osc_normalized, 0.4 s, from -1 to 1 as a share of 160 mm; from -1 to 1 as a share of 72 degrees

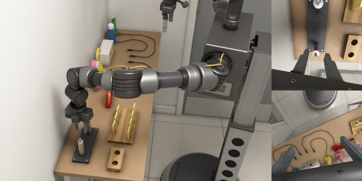R 361 -137 415, 0 0 -100, 0 100 0, 110. L 579 476 167, 0 0 -100, -100 -3 0, 36. Base. Camera 36 1358 1239, 24 -73 -64, -95 -33 2

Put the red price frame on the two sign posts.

[0.000, 0.000, 0.000, 0.000, 0.000, 0.000, -1.00, 0.063, -0.576, 0.066, -0.003, 0.002, 0.042, 0.34, 0.000, 0.000, 0.000]
